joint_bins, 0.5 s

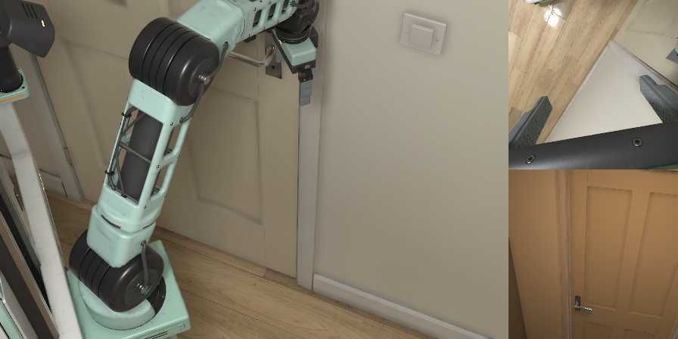R joints -26 24 9 92 -4 65 36, 649 156 1163, 0 0 -100, 0 100 0, 110. Torso joints 743. Camera 224 -869 2385, 18 56 -81, 93 -35 -3

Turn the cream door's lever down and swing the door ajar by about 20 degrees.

126 118 130 148 139 103 141 162 128
